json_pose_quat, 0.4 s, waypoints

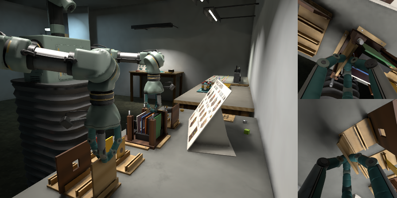R 545 -307 122, 1 0 -100, -50 86 0, 1, tips 0 -8 145, 10 6 146, -5 1 145. L 481 148 129, 1 4 -100, 87 -49 -1, 1, tips 0 7 145, 11 -6 146, -5 -2 145. Base. Camera 855 -673 387, -43 88 -22, 90 44 1
{"right": {"position": [0.545, -0.307, 0.122], "rotation": [0.003, -0.262, 0.965, -0.001], "gripper": 0.001, "thumb": [0.000, -0.008, 0.145], "index": [0.010, 0.006, 0.146], "middle": [-0.005, 0.001, 0.145]}, "left": {"position": [0.481, 0.148, 0.129], "rotation": [0.016, -0.864, -0.503, -0.013], "gripper": 0.001, "thumb": [0.000, 0.007, 0.145], "index": [0.011, -0.006, 0.146], "middle": [-0.005, -0.002, 0.145]}, "base": [0.000, 0.000, 0.000]}

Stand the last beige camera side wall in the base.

{"right": {"rotation": [0.003, -0.261, 0.965, -0.001], "gripper": 0.015, "thumb": [0.000, 0.008, 0.135], "index": [-0.015, -0.009, 0.127], "middle": [0.017, -0.010, 0.127]}, "left": {"position": [0.481, 0.147, 0.124], "rotation": [0.019, -0.866, -0.500, -0.011], "gripper": 0.024, "thumb": [0.000, 0.021, 0.147], "index": [0.019, -0.011, 0.147], "middle": [-0.018, -0.010, 0.147]}}
